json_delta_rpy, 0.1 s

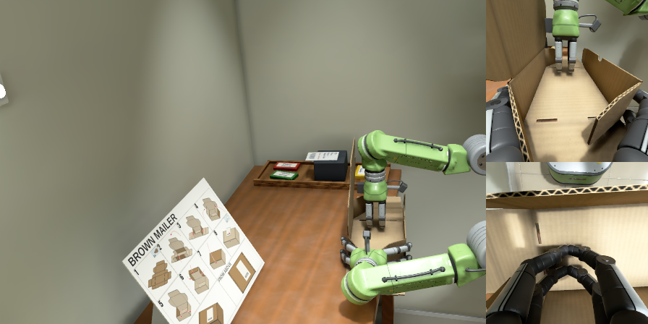R 558 -64 791, 0 1 -100, -7 100 1, 0, tips 19 -3 145, 18 6 145, -18 5 145, -18 -4 145. L 548 100 806, 2 -98 -21, -100 -2 0, 126, tips 18 95 130, 18 -81 143, -18 -83 141, -18 95 133. Base. Camera 374 1415 1638, 34 -86 -38, -94 -32 -12

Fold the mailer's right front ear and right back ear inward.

{"left": {"position": {"x": -1.8, "y": 0.4, "z": 0.5}, "rotation": {"roll": 0.0, "pitch": 0.0, "yaw": 0.7}}}
